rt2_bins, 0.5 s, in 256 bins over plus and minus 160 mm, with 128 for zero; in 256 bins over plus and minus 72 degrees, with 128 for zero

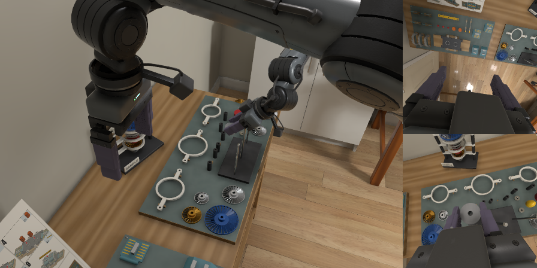R 505 -170 236, 67 -1 -74, -2 -100 0, 40. L 541 374 625, 0 0 -100, 0 -100 0, 94. Base. Camera 300 728 1042, 24 -70 -68, -94 -35 3

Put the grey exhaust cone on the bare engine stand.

0 104 77 139 128 128 132 172 128 128 128 128 128 128 0 128 128 128
